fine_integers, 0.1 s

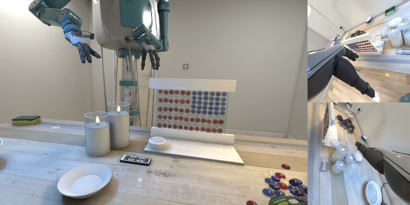R 296 -339 1036, 0 0 -100, 100 0 0, 34, tips 66 96 78, 26 140 101, 4 151 104. L 283 -22 1051, 0 0 -100, -100 0 0, 96, tips 15 12 123, 21 -106 124, 4 -106 125. Camera 960 -453 1007, -81 56 -17, 57 82 2
29561,-33892,103612,-22209,-22214,3,3414,6648,9624,7820,2621,14004,10134,383,15072,10431,28268,-2206,105121,-22214,22207,16,9600,1516,1194,12311,2122,-10561,12426,410,-10614,12531

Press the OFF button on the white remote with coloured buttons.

29551,-33895,103605,-22205,-22221,9,2612,5650,10001,7916,2711,13706,10383,433,13798,11306,28264,-2208,105122,-22211,22209,20,9600,1516,1194,12311,2121,-10561,12426,410,-10614,12531
